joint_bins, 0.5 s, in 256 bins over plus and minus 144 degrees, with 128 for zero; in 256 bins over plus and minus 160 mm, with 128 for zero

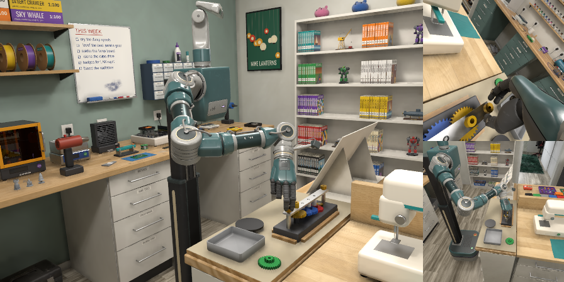R joints 51 42 -65 101 27 -107 109, 541 -228 125, -1 0 -100, 46 -89 0, 28, tips 15 25 125, 24 68 126, 6 69 125, -10 40 66, -21 39 60. Torso joints 840. Base. Camera 990 -1192 550, -59 78 -20, 80 60 -5

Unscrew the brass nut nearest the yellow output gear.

127 128 128 127 127 129 128 39 128 129 128 128 126 127 128 127 128 128 128 127 128 129 128 128 128 128 128
